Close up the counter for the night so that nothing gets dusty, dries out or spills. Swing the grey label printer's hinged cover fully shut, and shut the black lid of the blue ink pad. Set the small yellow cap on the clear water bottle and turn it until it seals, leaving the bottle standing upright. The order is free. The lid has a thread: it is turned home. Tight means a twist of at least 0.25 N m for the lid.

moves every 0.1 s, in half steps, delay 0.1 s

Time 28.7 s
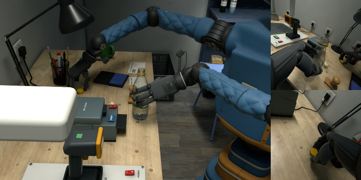C531 R448659510500600500412500453026t517524624i525567625m506565625r487540567e530594569 L515633469439558554566500575053t518483623i527413626m506413625r484415621e607604399

R506496500t504536486i498481493m500485493
R506484500t504534487r500500497
R510466499500496500500i498481494r500500497
R534446494500482502500r500500497
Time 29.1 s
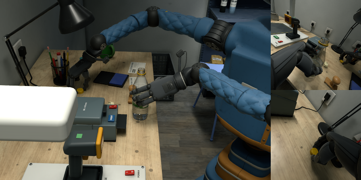C531 R449658510501600501412501452022t516527623i525566625m506564624r487540564e530595570 L515633469439558554566500575053t518483623i527413626m506413625r484415621e607604399

R563436489500466500500r500500497
R581432486500456500500
R587432483500452500500r500500497e523536521
R587432480500448498500
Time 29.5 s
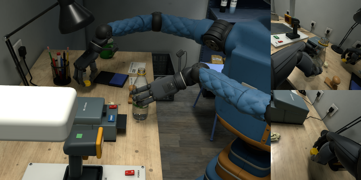C531 R462645507499600500427499431022t516527623i525566625m506564624r487540560e537606576 L515633469439558554566500575053t518483623i527413626m506413625r484415621e607604399

R587432479502444498500 Lt500472493i500508501
R585428478500440498500r500501498 Li500508501
R585428478500436498500 Li500508500
R583428476500432498500
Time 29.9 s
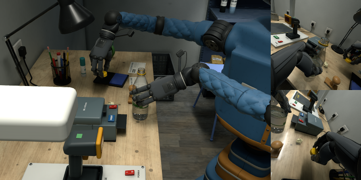C531 R478632504499600500457500410022t516527623i525566625m506564624r487541558e538608577 L515633469439558554566500575053t517483623i527413627m506413625r484415621e607604399

R581428474500428498500r500502499
R576428472500424498500
R568432471502422498500
R560438471502422498500
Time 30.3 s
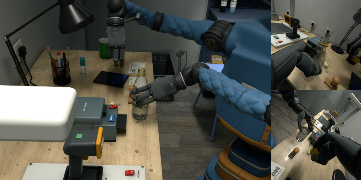C531 R494617499499600500509500400022t516527623i525566625m506564624r486543556e535600575 L515633469439558554566500575053t517483623i527413627m506413625r484415621e607604399

R554444471500422498500 Li501508500m500520496
R548450470500422498500 Li501508500
R540456470500422498500 Li501507500
R534462470500422498500e474430431 Li501507501
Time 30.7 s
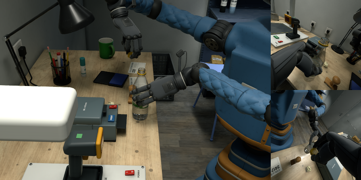C531 R507604492499600500569501427022t516527623i525566625m506564624r486543556e528578563 L515633469439558554566500575053t517483623i527413626m506413625r484415621e607604399

R528468467502422498500e474440423 Li501507501
R524474467502422498500 Li501508500
R520478467500424500500 Li501508500m500519496
R514484469500430500500 Li501508500
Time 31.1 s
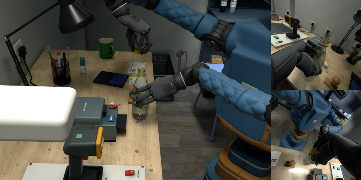C531 R512598485500600501598500479022t516527623i525566625m506564624r486543556e524566546 L515633469439557554566500575053t517483623i527413627m506413625r484415621e607604399

R512488469500434500500e496458424 Li501507501
R510494464500432500500e518426417 Li501507500
R510496462500426500500e539404406 Li501508500
R508500462500424500500e547412400 Li501508500
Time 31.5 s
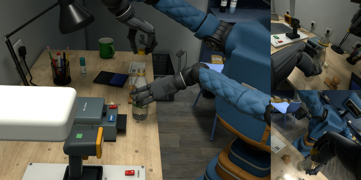C531 R514597477500600501595499531022t516527623i525566625m506564624r486543556e528551529 L515633469439558554566500575053t517483623i527413627m506413625r484415621e607604399

R506508462498426500500e537444412 Li501508500
R504518468498442502500 Li501507501
R503526480500462502500 Li501507501
R503526490500478500500t506532487i498480493e485520483 Li501508500
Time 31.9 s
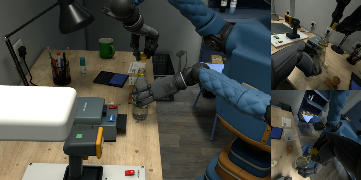C531 R515599470500600500572500569022t516527623i525566625m506564624r486543556e532544517 L515633469439557554566500575053t517483623i527413627m506413625r484415621e607604400

R504520494e482522493 Li501508500
R504512498e486518499 Li501508500
R504506500e488514499 Li501508500
Re492512500 Li501508500
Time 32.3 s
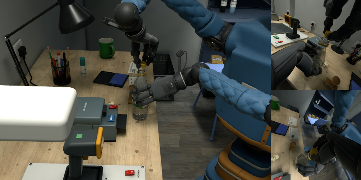C531 R514605469500600500565500576022t517527623i525567625m506564624r486543556e529548516 L515633469439557554566500575053t517483623i527413627m506413625r484415621e607604399

Li501507500
Li501507501
Li501507501
Li501508501
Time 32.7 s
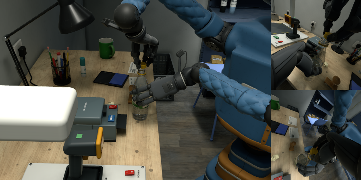C531 R515605469500600500565500576022t517527623i525567625m506564624r486543556e529549516 L515633469439557554566500575053t517483623i527413627m506413625r484415621e607604399

Li501508500
Li501508500
Li501508500
Li501508500
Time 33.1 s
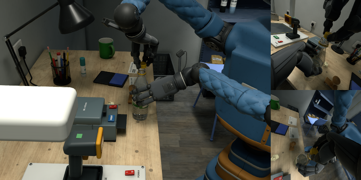C531 R514605469500600500565500576022t517527623i525567625m506564624r486543556e529549516 L515633469439557554566500575053t517483623i527413627m506413625r484415621e607604399

R502498496 Li501508500
R501498490 Li501508500
R503498488 Lt502472493i501507501
Li501507501
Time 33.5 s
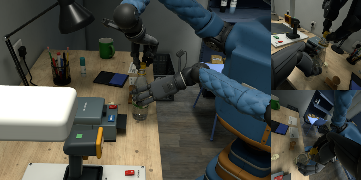C531 R514605468500600500565500576022t517527623i525567625m506564624r486543556e529549515 L515633469439557554566500575053t517483623i527413627m506413625r484415621e607604399

R504500498 Li501508501
R502504500e492510498 Li501508500
R502506500e488516499 Li501508500
R504506502e490514499 Li501508500
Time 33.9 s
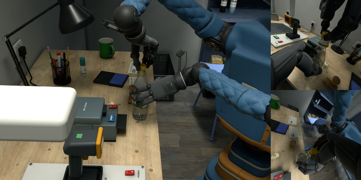C531 R514606467500600500565500576022t517527623i525567625m506564624r486543556e528550514 L515633469439557554566500575054t517483623i527413627m506413625r484415621e607604399

R504506500e492512498 Li501508500
R504506500 Li501508500
Li501508500
R504500500 Li501507500
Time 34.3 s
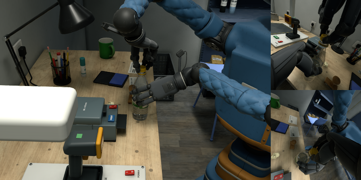C531 R514608467500600500565500576022t517527623i525567625m506564624r486543556e527552515 L515633469439557554566500575053t517483623i527413627m506413625r484415621e607604399

Li501507501r500505500
Li501507501r500505500
Li501508501
R502496500500526502500e490516505 Li501508500r500502500
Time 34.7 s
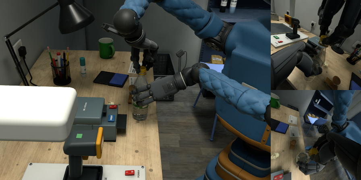C531 R514608467500600500565500576022t517527623i525567625m506564624r486543556e527552515 L515633469439558554566500575054t517483623i527413627m506413625r484416621e607604399

R502498500500568502500 Li501508500r500501500
R502498502498594500500t504532488m500486495e482528543 Li501508500
R502496502498600502500 Li501508500r500502500
R504498502498600502500 Li501507500r500503500
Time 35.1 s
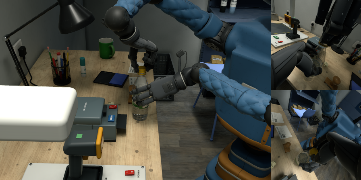C531 R514608467500600500594500533022t517527623i525566625m506564624r486543556e524556524 L515633469439558554566500575053t517483623i527413627m506413625r484416621e607604399

R504498500498600500500e500518574 Li501507500r500503500
R504498500500600500500e502532586 Li502507500r500503500
R502498502500600500500 Li502507500
R504498502498600502500 Li502507501r500502500
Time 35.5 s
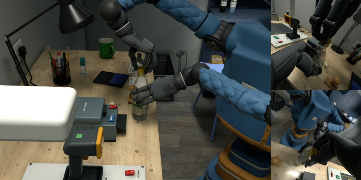C531 R514608467500600501595500468022t516527623i525566625m506564624r486543556e524560538 L515633469439557554566500575053t517483623i527413627m506413625r484416621e607604399

R504498500500600502500 Li502507501
R504498500500598500500 Li502507501
R504498500500596500500 Li502508500
R506498500500594502500 Li502508500
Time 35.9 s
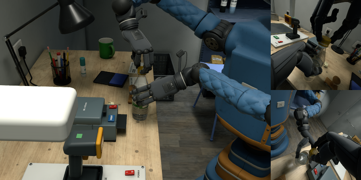C531 R514608467500600501547500412022t516527623i525566625m506564624r486543556e530564556 L515633469439557554566500575053t517483623i527413627m506413625r484416621e607604399

R506498500500590502500e542470534 Li502508500
R506498500500586500500 Lt503471493i502507500
R504498500500584500500 Li502507500r499503500
R504498500500582502500 Li502507500r499503500
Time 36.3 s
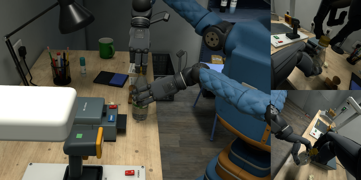C531 R514608467501600500473500404022t515527623i525566625m506564624r486543556e542554565 L515633469439557554566500575053t517483623i527413627m506413625r484416621e607604399

R504498500500580502500e581378440 Li502507501r499503500
R504498500502580500500 Li502507501r499502500
R504498500502582500500e565410411 Li502507501r499502500
R504498500500582500500e522454431 Li502508500r499502500
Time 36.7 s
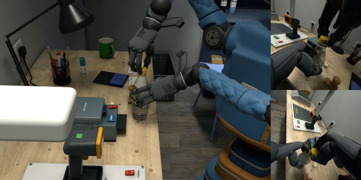C531 R514608467500600500428500431022t515527623i525566625m506564624r486543556e556535555 L515633469439557554566500575053t517483623i527413627m506413625r484416621e607604399

R502498502500582500500e483486445 Li502508500r499502500
R502498500502586500500e459500440 Li502508500r499502500
R502496498502594500500e444510429 Li502507500r499502500
R504496496502600500500t506533487m500486494e434520420 Li502507500r499502500
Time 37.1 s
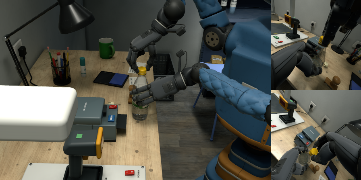C531 R514609467500600499400500495022t515527623i525566625m506564624r486543556e553530539 L515633469439557554566500575053t517483623i527413627m506413625r484416621e607604399

R504498498502602500500e430530418 Li502507500r499502500
R504498500502602500500e432538420 Li502507501r499502500
R504496500502600500500e438544427 Li502507501r499502500
R504498500502570498500t510533487e457536450 Li502508501r499502500
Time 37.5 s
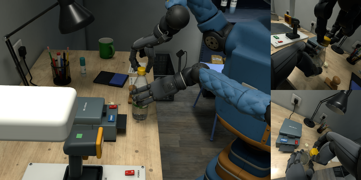C531 R514609467500600499418500558022t513527623i525566625m506565624r486543556e543535527 L515633469439557555567500575053t517483623i527413627m506413625r484416621e607604399

R506496498502530498500 Li502508500r499503500
R506496500t515532488 Li502508500r499503500
Li502508500r499503500
R504496498500502500500 Li502507500r499503500
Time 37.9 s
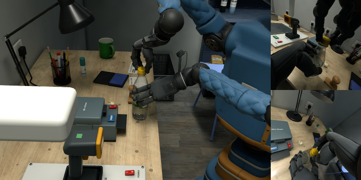C531 R514609467500600500440500580021t510527623i525565625m506565624r486543556e538539521 L515633469439557555567500574053t516483623i527413627m506413625r484416621e607604399

R504496498500514500500t515533487m500485493e491508487 Li502507500r499503500
R504496500500528500500e483516481 Li502507500r499502500
R502496500500526500500 Li502507500m499520497r499503499
R502496500t516533487m500486494 Li502507501m499520497r499503499
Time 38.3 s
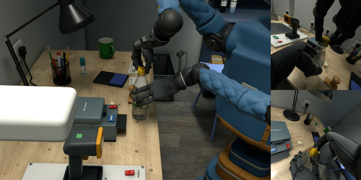C531 R514609467500600500449500586021t511527623i525565625m506564624r486543556e536540519 L515633469439557555567500574053t517483623i527413627m506413625r484416621e607604399

Lt503472493i502507501r499503500
Li502508500m499520496r499502500
Rt513530490i498482494m500487495 L502498500500496500500t503475494i501508500m499515497r499502500
Rt507514497i499492498m500494498 Lt501488498i501503500m500509499r500501500
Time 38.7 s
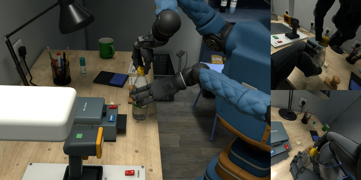C531 R514609467500600500451500587021t512527623i525566625m506564624r486543556e536540519 L515633469440557555567500574054t516482623i527412627m506412625r484415621e607604399

Rt499500500i500501500m500501500 Lt500501500i500499500m500500501r500500499
Rt500499500m500502500 Lt500501500i500499501m500499500r500499500
Rt500499500i500502500m500502500 Lt500501500i500498501m500499500r500498500
Rt501498500i500502500m500502500 Lt500501500i500501501m500498499r500497500
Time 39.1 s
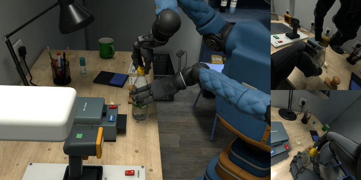C531 R514609467500600500452500588026t511525623i525568625m506566624r486543556e536540519 L515633469439557555566500575059t516485623i527410627m506410626r484414620e607604399

Rt501497500i500503500m500503500 Lt500502500i500498500m500497500r500496500
Rt503492500i501509500m500510500r500498504 Lt501514500i501491498m500491499r499491500
Rt504488500i501513499m500517499r500497506 Lt502523500i501486496m500487500r499489500
Rt504490500i501510499m500517499r500498507 Lt501522499i501486496r499491500
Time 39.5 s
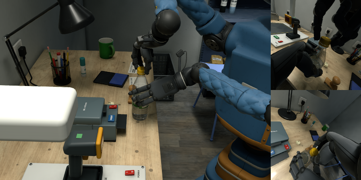C531 R514609467500600500452500588033t512522623i526571625m506570625r486543557e536540519 L515633469439557554566500575067t516489623i528405627m506407625r484410621e607604400

Rm500507500r500499506 Lt500511499i501493498m500496500r499493500
Rt501498500i500501500m500499500r500500505
Rt501500500
Rm500498500
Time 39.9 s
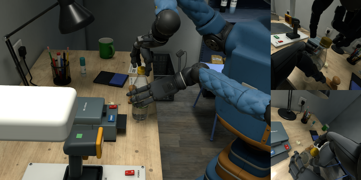C531 R514609467500600500452500588054t516512623i527581624m506583624r487540566e536540519 L515633469439557554566500575096t517509623i529394623m506398625r483399621e607604400

R504496500
R504488500500490500500
R504476500500474500500
R504464500500450500500 L508488494i500501500
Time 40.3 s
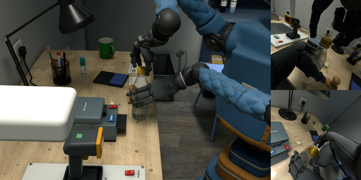C531 R514608467500600500450500586053t517512623i527581624m506582624r487540567e536540519 L515633469439557554566500575096t517509623i529394623m506398625r483399621e607604400

R504458500500426500500e499508560 L517478489i500503501
R503468510490430503500 L521474485i500503501
R503488522476452505500 L523476485i500504501
R503500528466464504500 L521474483
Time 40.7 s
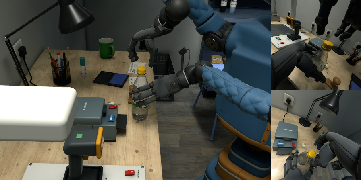C531 R514601468499600494414502552053t517512623i527581624m506582624r487540567e536544539 L518629466439557554566500575095t517509623i529396624m506398625r483399621e609602395

R502504530462466504500e492578618 L523474481
R500506530460466506500e490608618 L523476481
R501510528460466506500 L523476481
R499516524464468504500 L523476481
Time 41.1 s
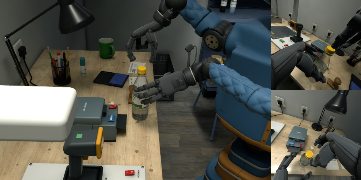C531 R514602473501595469405510529053t517512623i527581624m506582624r487540567e534559559 L522625463439557554566500575094t517509623i529399625m506398625r483399621e611600391

R497520522468472504500 L523478481
R497520518468472504500 L523478481
R497524520466470502500e529684524 L523476481
R493536522466470502500e555676519 L525474481
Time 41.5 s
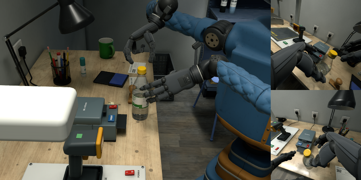C531 R513606477508584446401511502053t517512623i527581624m506582624r487540567e533598573 L526621459439557554566500575094t517509623i529399625m506398625r483399621e614597386

R487546523466470504500e579654518 L527474479e515472475
R487546521464468506500e589622517 L527472479e519456477
R487548521468472504500e584594510 L531466474e526460471
R487546517474478503500 L540460466e532470466
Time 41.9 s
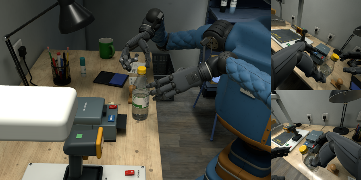C531 R511615481521567429403506476053t517512623i527581624m506582624r487540567e549631577 L531615454439557554566500575094t517509623i529399625m506398625r483399621e617591381

R493528510484486503500 L544458462e538476460
R500510504494494502500 L542458464e538476464
L529470475
L513486491
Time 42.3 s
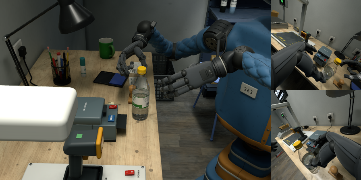C531 R509621483529557423406500465053t517512623i527581624m506582624r487540567e558642577 L540607447438557554566500575094t517509623i529399625m506398625r483399621e625584373

hold
R502496500
hold
Rt500498501i500502501
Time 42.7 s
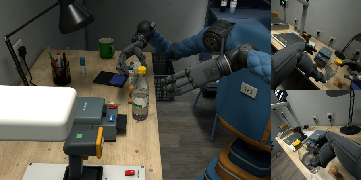C531 R509621483529558423406500465053t517512623i527581624m506582624r487540567e558642577 L541605446439557554566500575094t517509623i529399625m506398625r483399621e627584372

Rt500491501i501509501m500506501r500499510
Rt500483500i502518500m500515501r500507534
Rt500479498i502520499m500521500r498533552
Rt500482498i501513499m500520500r496559544
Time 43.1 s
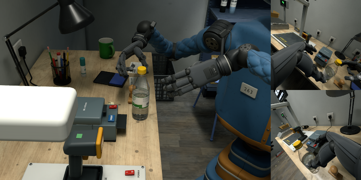C531 R509621483529558423406500465082t517498624i528598625m506595625r487545599e558642577 L541605446439557554566500575094t517509623i529399625m506398625r483399621e627584372

Ri501507498r495556523
Ri500503499r497534504
Rr498517498
Rr499509498
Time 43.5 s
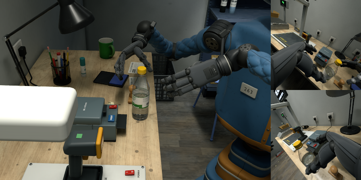C531 R509621483529558423406500465096t517487622i529605624m506607625r483600622e558642577 L541605446439557554566500575094t517509623i529399625m506398625r483399621e627584372

hold
hold
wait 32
R504498498t500502501m500500499r500499500
R507504490t500512502i500496501m500495499r501494500
